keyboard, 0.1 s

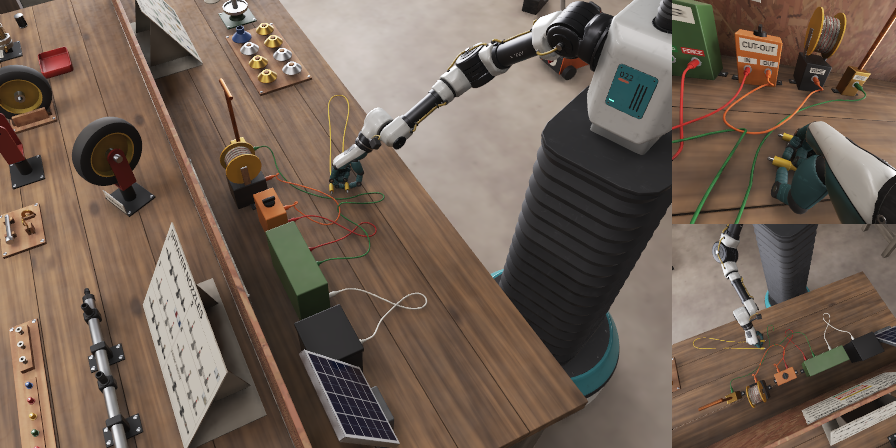R -35 1317 1207, 1 91 -41, -100 0 -2, 4, tips 18 33 106, 19 60 108, 6 44 74, -10 40 66, -21 39 60. Base. Camera 1313, -4 78 63, 100 5 0

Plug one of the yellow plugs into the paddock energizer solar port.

> x4 index 0 -1 0
